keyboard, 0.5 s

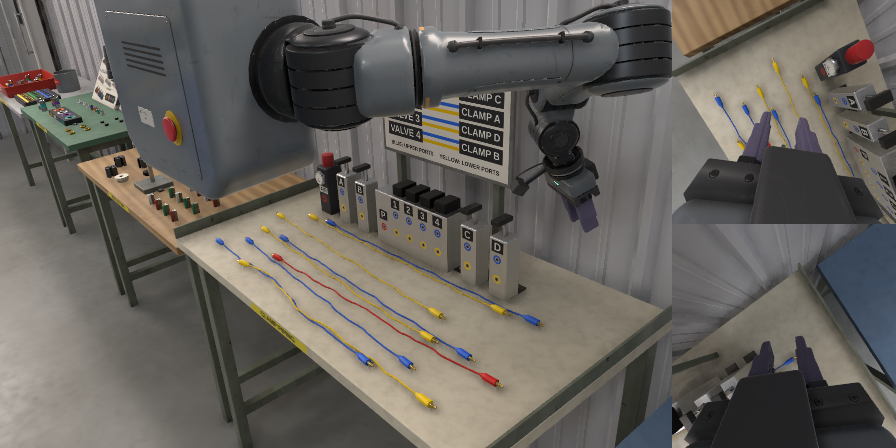R 420 535 1025, 38 91 16, 23 7 -97, 32. L -210 517 1528, 1 94 34, 100 -1 -1, 36. Base. Camera 774, -4 44 90, 100 9 0

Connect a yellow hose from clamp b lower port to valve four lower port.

R> a8 f104 i1 e15 l4 L> d33 f65 w45 i3 q6
